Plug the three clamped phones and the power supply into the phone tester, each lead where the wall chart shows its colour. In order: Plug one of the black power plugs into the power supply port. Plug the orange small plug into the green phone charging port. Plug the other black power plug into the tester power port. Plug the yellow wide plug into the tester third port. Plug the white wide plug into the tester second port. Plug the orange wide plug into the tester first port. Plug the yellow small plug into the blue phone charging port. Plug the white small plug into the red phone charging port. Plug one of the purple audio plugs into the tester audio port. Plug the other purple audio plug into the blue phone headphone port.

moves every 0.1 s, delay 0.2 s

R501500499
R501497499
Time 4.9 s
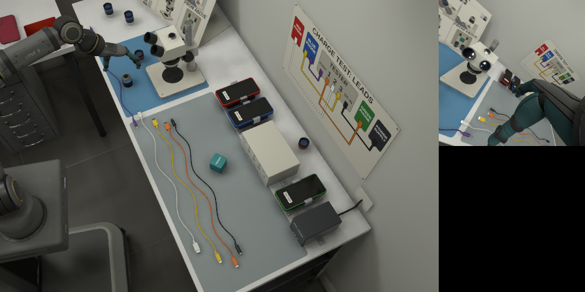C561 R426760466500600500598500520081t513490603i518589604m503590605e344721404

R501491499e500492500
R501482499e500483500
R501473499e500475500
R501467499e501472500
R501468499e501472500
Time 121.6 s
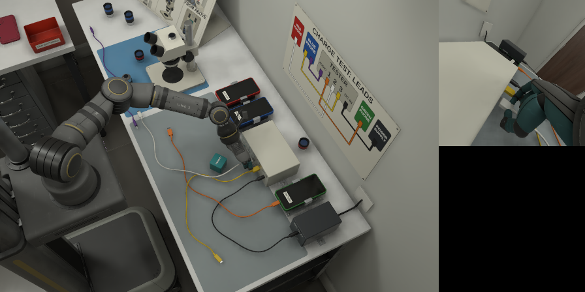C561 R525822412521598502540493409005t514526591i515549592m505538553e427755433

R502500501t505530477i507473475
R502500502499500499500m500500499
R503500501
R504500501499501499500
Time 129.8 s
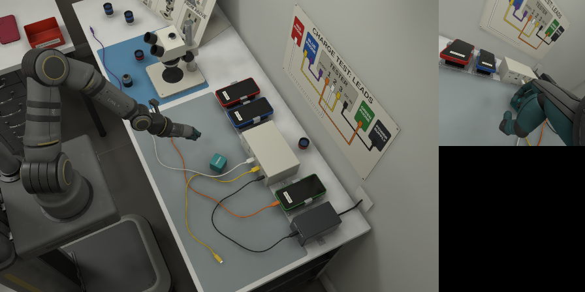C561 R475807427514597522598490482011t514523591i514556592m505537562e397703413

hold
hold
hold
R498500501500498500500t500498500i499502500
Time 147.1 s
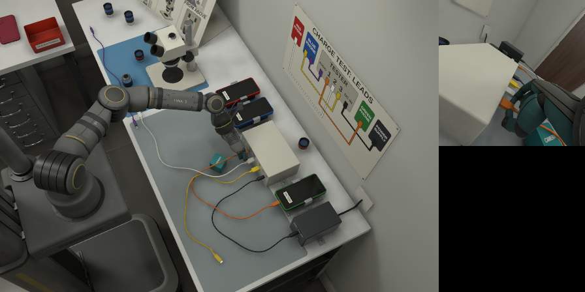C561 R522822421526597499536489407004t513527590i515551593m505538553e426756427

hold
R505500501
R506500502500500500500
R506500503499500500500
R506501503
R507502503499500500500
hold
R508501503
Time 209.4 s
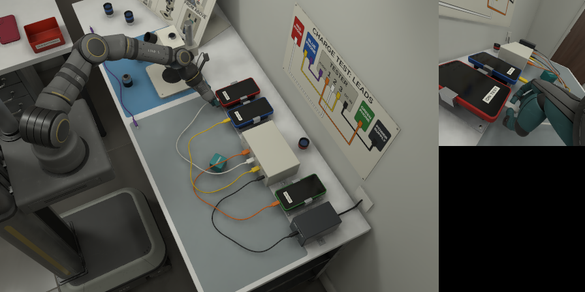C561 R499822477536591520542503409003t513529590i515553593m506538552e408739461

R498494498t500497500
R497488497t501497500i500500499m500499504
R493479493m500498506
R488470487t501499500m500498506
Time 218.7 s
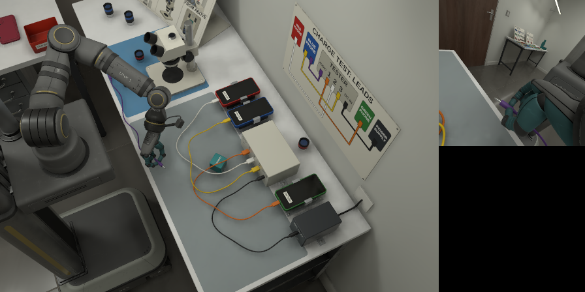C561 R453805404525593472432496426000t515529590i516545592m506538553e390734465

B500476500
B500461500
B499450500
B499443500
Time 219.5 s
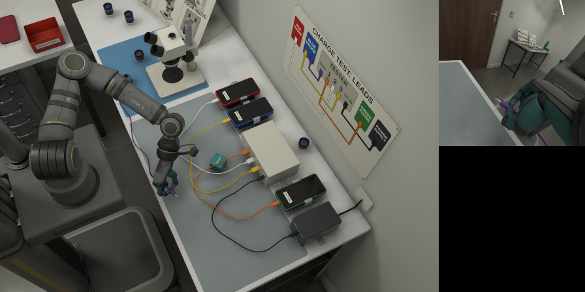C561 R466805375525593473432496426000t515529590i516545592m506538553e403734436

hold
hold
hold
hold
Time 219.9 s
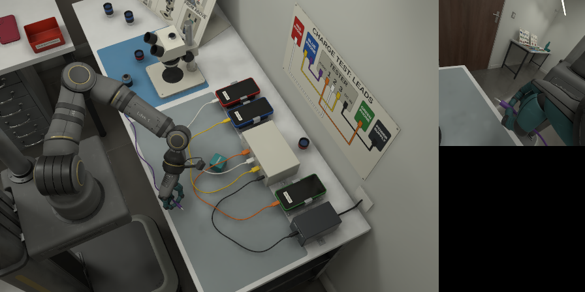C561 R469805369525593472432496426000t515529590i516545592m506538553e406734430

hold
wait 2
R502500502500498500500
R504500506500496500500
R507500512499492501500
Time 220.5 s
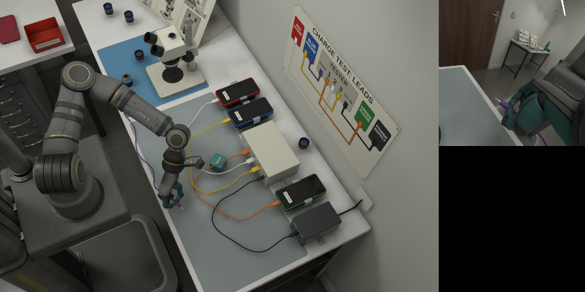C561 R469805369525593472432496426000t515529590i516545592m506538553e406734430

R510501517499488501500
R514501523498483502500
R517501528498479502500
R519501533497477501500
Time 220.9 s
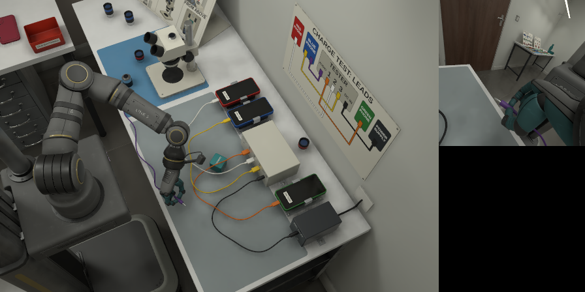C561 R471805373527593474440495420000t515529590i516545592m506538553e403735431

R520502535497476501500
R521502536497475501500
R521502536497475501500
R521502535497475501500
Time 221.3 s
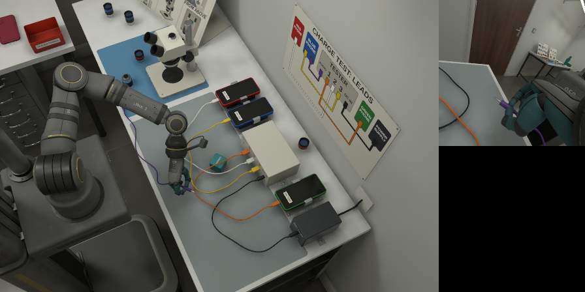C561 R478806384531592478462491408000t515529590i516545592m506538553e398736431

R520502535496475500500
R520501535496475500500
R521501535497475500500
R521501535497475499500
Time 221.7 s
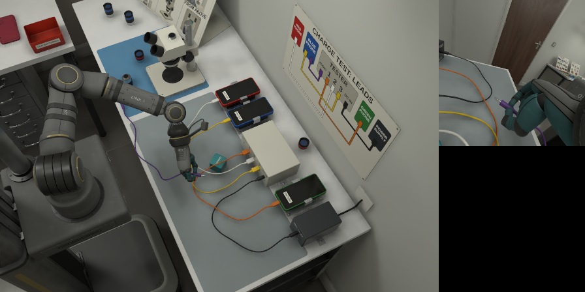C561 R485806396536592484490487401000t515529590i516545592m506538553e395738431

R521502535497475499500
R522503535497475499500t503509496i502492495
R523506534497476499500t503511495i502491494
R525513532498480499500t503512494i502489492
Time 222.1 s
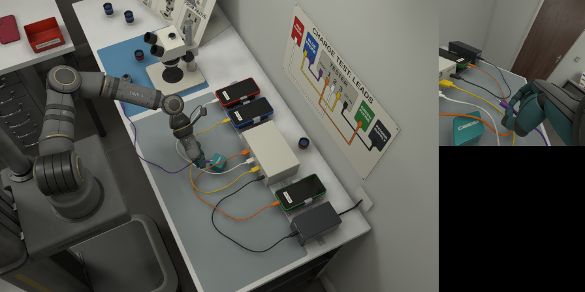C561 R492807408540591491517483403000t515529590i516545592m506538553e394740431

R526521528499484499500t502513493i501487491
R525524522499490499500t503515491i503487490
R522524515500494499500i503486490
R516519509
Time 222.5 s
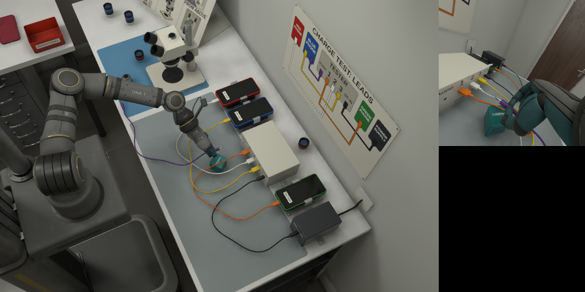C561 R500811419542591497538480410000t515529591i516545592m506538553e398745431

R511514505
R507508502t502512494i502490493
Rt501507496i501494496
hold
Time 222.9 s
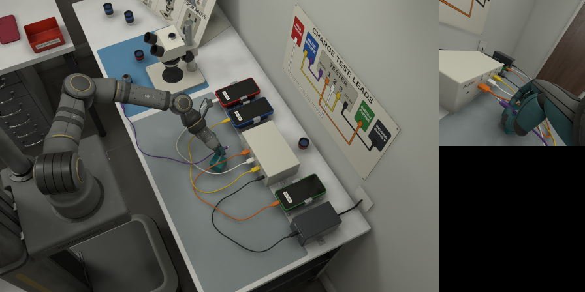C561 R505818422542591499541479411000t516529590i516545592m506538553e402749431

hold
hold
hold
hold
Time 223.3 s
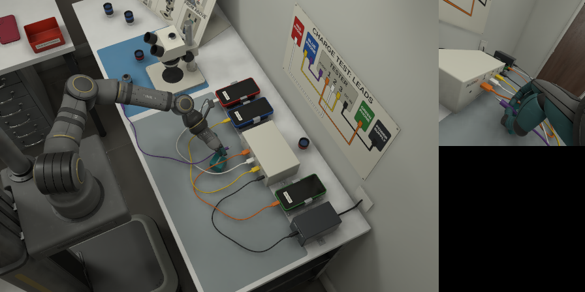C561 R506818422542591499541480411000t516529590i516545592m506538553e403750431

hold
hold
hold
R503501501499500502500
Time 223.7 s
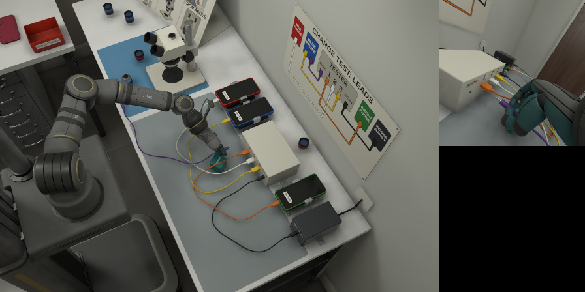C561 R506818422542591499541480411000t516529590i516545592m506538553e403750431

R507503503498501503500
R513505507497501506500
R517507509496501508500
R519507510496501508500
R518507509497501507500t501508496i501493496
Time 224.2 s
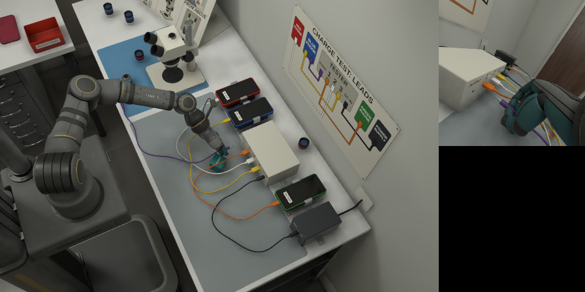C561 R508819423539592496541479411000t516529590i516545592m506538553e409750431

R515504507498501505500t501510496i502491495
R511502505t501511495i502490494
Rt501507496i501493496
R503500501
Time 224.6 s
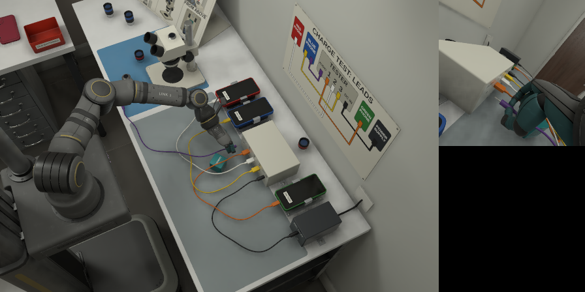C561 R513822426531595492542479412000t515529590i516545592m506538553e417752429

hold
R501500499
hold
hold
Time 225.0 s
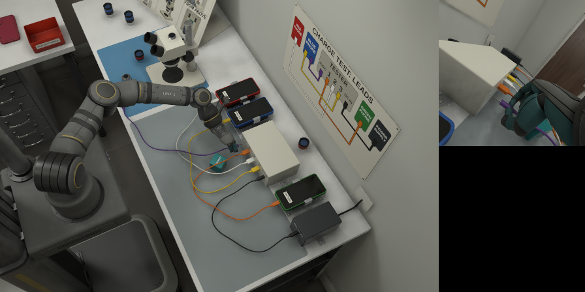C561 R514822427531595492542479412000t515529590i516545592m506538553e418752429

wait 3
R501499500
R502499500500501499500
hold
R502500500501501498500
R502500501
R503501501
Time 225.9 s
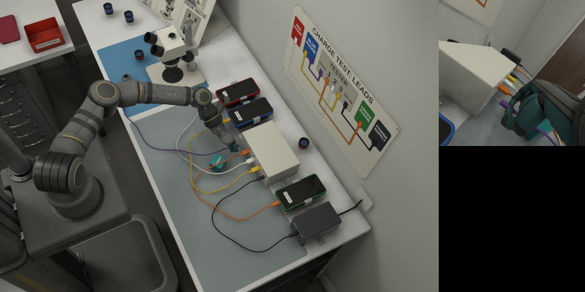C561 R515822427532595492541479411000t515529590i516545592m506538553e419753429

R503500501500500500500
R504499500
R503499500
R503500500
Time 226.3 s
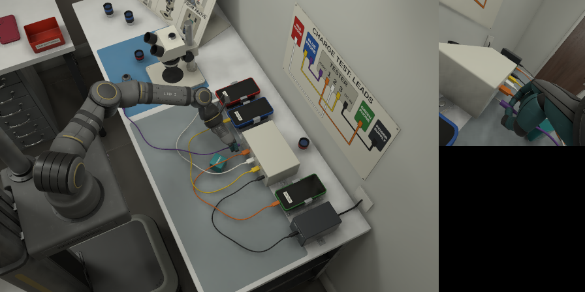C561 R515822427532594493540479411000t515529590i516545592m506538553e419753428

R503500500
R503499501
hold
R503500501t502509496i502492495
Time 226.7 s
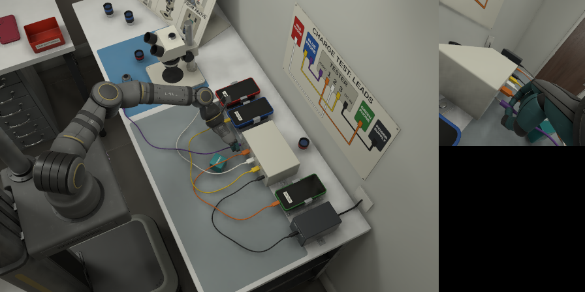C561 R516822428532594492540479411000t515529590i516545592m506538553e420754428

Rt502511495i502491494
Rt502512494i502489493
Rt502513493i501487491
Rt504514492i503486490
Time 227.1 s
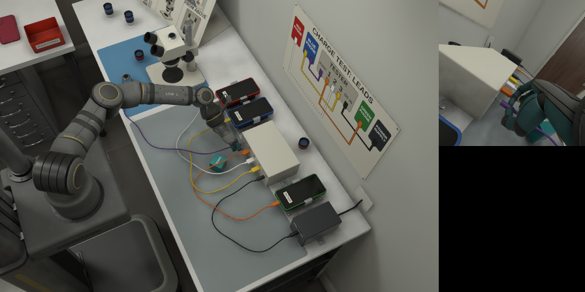C561 R517822428532594492540479411000t514529590i517546592m506538553e421754428

Rt504515492
hold
hold
hold
hold
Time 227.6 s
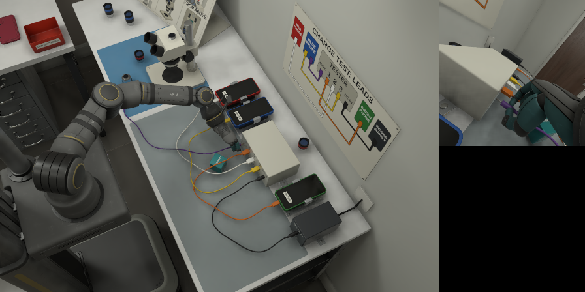C561 R517822428532594492540479411000t514529590i516545592m506538553e421754428

hold
R500500499
R499500499
R498500498
R497500498499501501500t503513493i503487492
R498500498498504502500t502509496i502491495
R499500498498506504500t502507497i501493496
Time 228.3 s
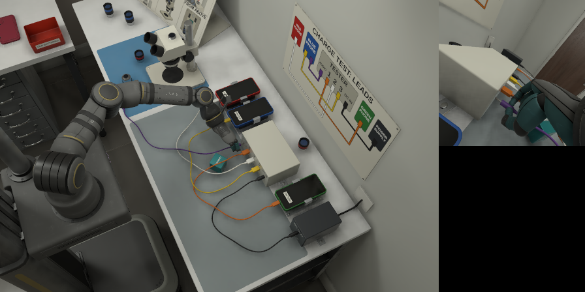C561 R516822428532594492540479411000t515529590i516545592m506538553e420754428

R500500498498508505500
R500500499498507505500
R500500499498505504500
hold
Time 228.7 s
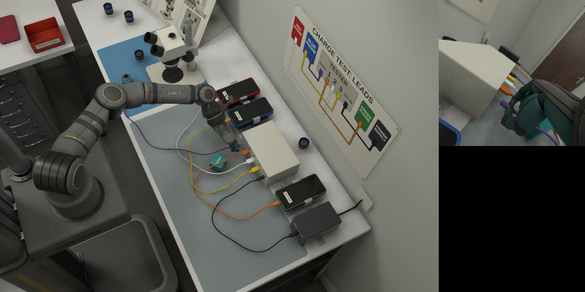C561 R515822427527595488534478409000t515529591i516545592m506538553e424754427

R501500500
R502500500
R503499500
hold
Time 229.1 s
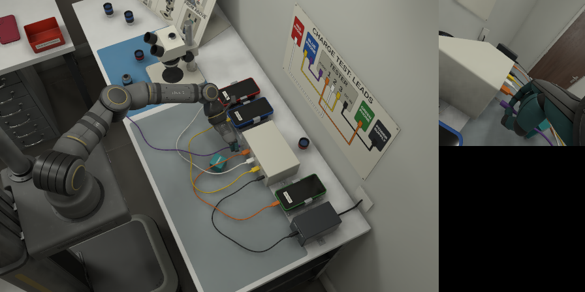C561 R515822427525596486533478408000t515529591i516545592m506538553e427755426

R503499500
R503500501
R503500501
R503499501
